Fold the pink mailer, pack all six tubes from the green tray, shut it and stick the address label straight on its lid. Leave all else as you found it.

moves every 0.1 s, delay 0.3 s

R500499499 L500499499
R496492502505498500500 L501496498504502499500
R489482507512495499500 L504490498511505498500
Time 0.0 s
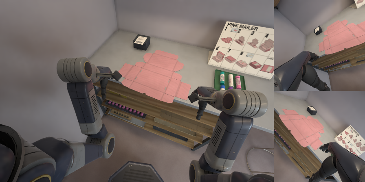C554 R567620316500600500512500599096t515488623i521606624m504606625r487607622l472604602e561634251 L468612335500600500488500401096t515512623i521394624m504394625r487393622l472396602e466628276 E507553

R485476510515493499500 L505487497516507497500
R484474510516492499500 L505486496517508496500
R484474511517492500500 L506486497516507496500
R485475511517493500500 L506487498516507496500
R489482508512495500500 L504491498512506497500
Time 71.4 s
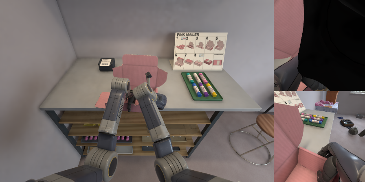C543 R529638375488585552599515499033t500513618i521561627m504561627r487560623l472558609e530623281 L493642370497599487475487404058t514495624i520423624m504421624r488424622l472422609e471621284 E500542

R499498499501499502500t500527489i500469485m500482493r501493497l501497499
R500497499501499506500t499526489m500482494l500499500
R501497500501499509500t499527488i497471486
R500497500502499510500t498530486i497473486m500484493l500499500
R500497500t497531485i497475487r500498499
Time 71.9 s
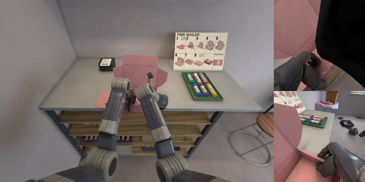C543 R532638375487585552599515500004t513532622i521551625m506552625r488551620l473550609e532624280 L493642370498599487475487404058t514495624i520423624m504421624r488424622l472422609e471621284 E500542

R498497500500499495500
R498497500499499490500t498533484i497478488r500499500
R498497499500499494500
hold
hold
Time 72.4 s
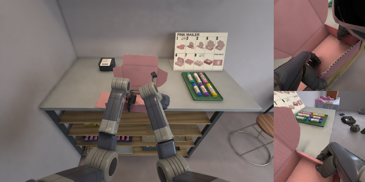C543 R533638375485584552598518500004t511529622i521547625m504548626r488549619l473549609e532624280 L493642370498599487475487404058t514495624i520422624m504421624r488424622l472422609e471621284 E500542

R498498498500500500500t497530487i497481491m501489494r500499500
R497497498t495523491i498486493m501491495
R497497498t496515495i499490496m501493497r500501500
Rt497509497i499493497m500495497r500501500
Rt498505499i498494498m499496498l500501500
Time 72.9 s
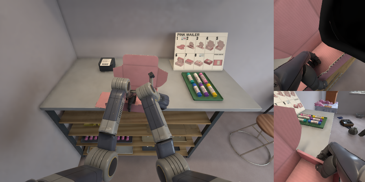C543 R533638375488585552599515498004t511529622i521548625m504548626r488549620l473549609e532624280 L493642370497599487475487404058t514496624i521423624m504421624r488424622l472422609e471621284 E500542

Rt499503499i498495498r499502501
Rt500501500m501495497 L500511496495501502500
Rt501500500 L498503495496505502500
Rt501500500l499501500 L495494494496508502500
R497498499501500500500i499497499m500497499 L495484494497508502500
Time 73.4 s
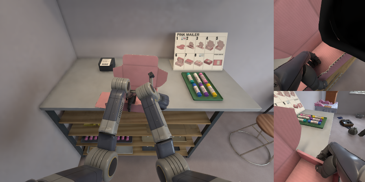C543 R532638374488585552599515499007t510527623i521548625m504549627r488550620l473549609e532624280 L493642370497599487475487404058t514496624i520422624m504421624r488424622l472422609e471621284 E500542

Rt502505500i500499500 L496474495499507501500
Rt502505500m500501501 L498469496t500502500i500493500m500492500r500487500l501490500
Rl500501501 L500468497
L501471500501503497500
L501475503503506494500l500497499
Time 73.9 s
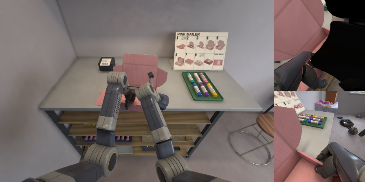C543 R532637374488584552599515499008t511524624i521546624m504546625r487551621l472550609e532624279 L491634367494599485464484408058t515493624i521419625m504420625r488424622l472422610e471619286 E500542

L501484506506508491500l499498499
R500499499l500499500 L502493508507510488500
L502498508507510487500l500499500
Rm500499499 L502498508508510487500l501501501
Rl500499500 L502498509508511487500l501501500
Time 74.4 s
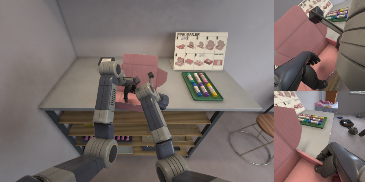C543 R532637374488584552599515499008t512524624i521547624m504547626r487551621l472551610e532624279 L492621370503600491453494412068t515495624i521412625m504412625r488411622l472411609e471614291 E500542

L503498509508511487500l500499500
L503498509508510487500
L502498509508510488500l500499500e498497503
L502498509508510488500
L503497509508511487500
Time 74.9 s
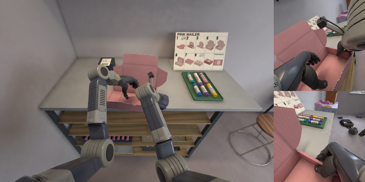C543 R532637374488584552599515499008t512524624i521547624m504547625r487551621l472550610e532624279 L494620375527596503438520424068t515495624i521412625m504412625r488411622l473410609e468616290 E500542

L502498509508511487500
L502498508508509488500
L502498505505505493500
L501498501502502497500
hold
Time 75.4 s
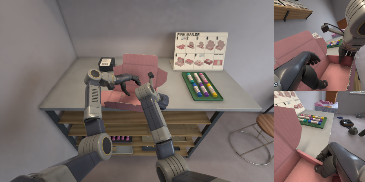C543 R532638374488584552599515499008t512524624i521547624m504547625r487551621l472550610e532624279 L496619381550586509432546443068t515495624i521412625m504412625r488411622l473410609e465614293 E500542

L500500498
hold
hold
L501500498
hold
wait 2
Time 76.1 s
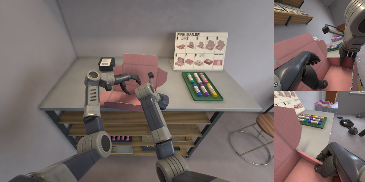C543 R532638374488584552599515499008t512524624i521547624m504547625r487551621l472550610e532624279 L497619382554583510432551447068t515495624i521412625m504412625r488411622l473410609e464612294 E500542

L500500499t505497501i500496500m500499501
Lt532480499i501484497m500491501r500496500l499499500
Lt553455486i503468490m500473500r498480498l497493497
Lt550433468i505458481m500450488r497466493l493485493
Lt518425455i504466480m500448478r495453478l490473482
Lt489441461i503481486m500464478r496465479l490473480
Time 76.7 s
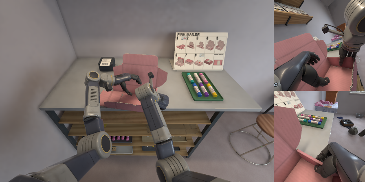C543 R532638374488584552599515499008t512524624i521547624m504547625r487551621l472550610e532624279 L497619382554583510432551446066t534485625i521402624m504407626r488409622l472409609e465613294 E500542

Li501492492
Lt492490493i499500501m500496496l497491490
Lt497505505i494521517m500517512r500505505l499498497
Lt495521512i490555527m500571520r502549521l502521513
Lt483534512i493578520m501601488r506591501l510560512
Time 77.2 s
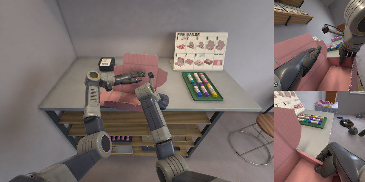C543 R532638374488584552599515499008t512524624i521547624m504547625r487551621l472550610e532624279 L497619382554583510432551446028t559399575i526362602m504348604r483358600l461380589e464613294 E500542

Lt471544502i497568506m502584460r507591463l516578482
Lt471538494i501539497m501540456r505553451l512557460
Lt480524494i501516496r502515467l509522460
Lt490511497i500504499
Lt497503499i500504499m501500495r500500494l501500494
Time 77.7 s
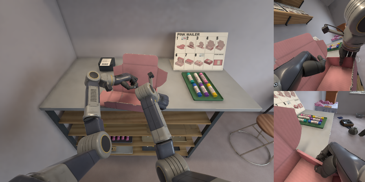C543 R532638374488584552599515499008t512524624i521547624m504547625r487551621l472550610e532624279 L497619382554583510432551446000t538437587i517443627m505453590r489456590l471453590e464613294 E500542

L508499500503502500500t497503498r500499495
L522500502509506498500t498502499i500502500
L532501503513509496500t499501499
L535502504514509496500
L535502503513508496500
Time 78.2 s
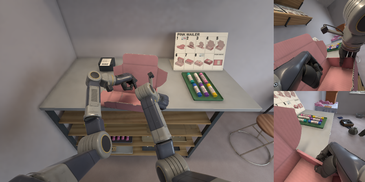C543 R532638374488584552599515499008t512524624i521547624m504547625r487551621l472550610e532624279 L500619383555583512431553450000t522455581i517452625m506456575r490460567l477461560e465613294 E500542

L534502501511507496500
L531504498507504498500t499500500
L528504496504502499500
L523505495
L516507496
